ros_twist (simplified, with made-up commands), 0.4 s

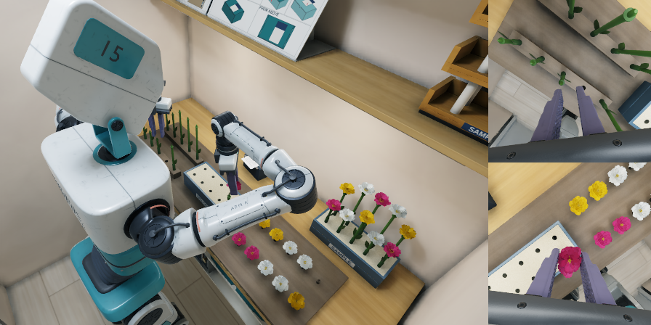R 378 -122 209, 12 -13 -98, -74 -67 0, 35. L 358 334 165, 0 -1 -100, 67 -74 1, 24. Base. Camera -105 -582 945, 55 49 -68, 72 -69 9

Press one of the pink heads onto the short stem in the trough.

right_twist: {linear: {x: -0.001, y: 0.003, z: 0.001}, angular: {x: 0.00, y: 0.00, z: 0.00}}
right_gripper: {position: 0.029}
left_twist: {linear: {x: -0.002, y: 0.039, z: -0.025}, angular: {x: 0.00, y: 0.00, z: 0.00}}
left_gripper: {position: 0.024}
cmd_vel: {linear: {x: 0.000, y: 0.000}, angular: {z: 0.000}}
